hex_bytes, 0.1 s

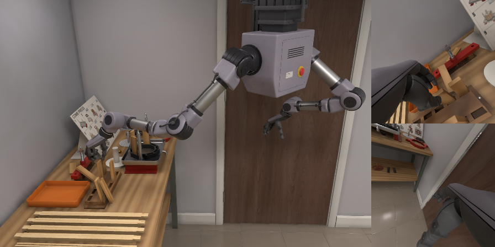R 488 725 1662, -5 99 -16, -67 9 74, 96, tips 15 -12 123, 26 105 124, 5 106 125, -16 106 122, -40 102 103. L -436 671 1324, 1 100 0, 100 -1 -7, 26, tips 15 -27 125, 22 -68 125, 5 -69 125, -11 -40 66, -27 -38 60. Base. Camera 815, -1 36 93, 100 3 0

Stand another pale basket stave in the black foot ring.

8008008008008008000008008008008008008008008008008008008008008008008037FE85D800800800CFE8007EB8007FE816800800811800800800800800800800800800800
